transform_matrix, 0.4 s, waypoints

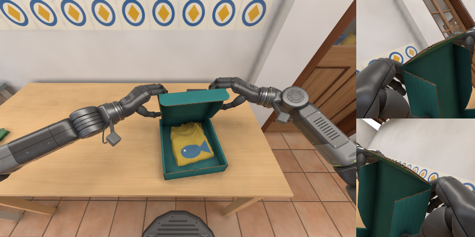R 481 -135 244, 20 74 -64, 32 57 76, 55, tips 15 11 124, 21 81 125, 4 81 125, -13 77 121, -27 79 109. L 451 54 244, 41 -65 -64, -47 45 -76, 53, tips 15 -10 124, 21 -79 125, 4 -79 125, -13 -75 122, -27 -77 110. Base. Head 0 46. Camera 95 0 574, 66 0 -75, 0 -100 0
right matrix: -0.927 0.315 0.205 0.481 0.358 0.573 0.738 -0.135 0.115 0.757 -0.644 0.244; gripper: 0.055; thumb: 0.015 0.011 0.124; index: 0.021 0.081 0.125; middle: 0.004 0.081 0.125; ring: -0.013 0.077 0.121; little: -0.027 0.079 0.109
left matrix: -0.786 -0.465 0.408 0.451 -0.607 0.454 -0.652 0.054 0.118 -0.760 -0.639 0.244; gripper: 0.053; thumb: 0.015 -0.010 0.124; index: 0.021 -0.079 0.125; middle: 0.004 -0.079 0.125; ring: -0.013 -0.075 0.122; little: -0.027 -0.077 0.110
base: 0.000 0.000 0.000
head: 0.000 0.798

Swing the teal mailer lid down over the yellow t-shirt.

right matrix: -0.933 0.189 0.305 0.456 0.358 0.552 0.753 -0.137 -0.026 0.812 -0.583 0.227
left matrix: -0.794 -0.341 0.504 0.426 -0.608 0.473 -0.637 0.050 -0.021 -0.812 -0.583 0.227; gripper: 0.052; thumb: 0.015 -0.013 0.124; index: 0.021 -0.077 0.125; ring: -0.013 -0.074 0.122; little: -0.027 -0.078 0.110
base: 0.001 0.000 0.000
head: 0.004 0.800
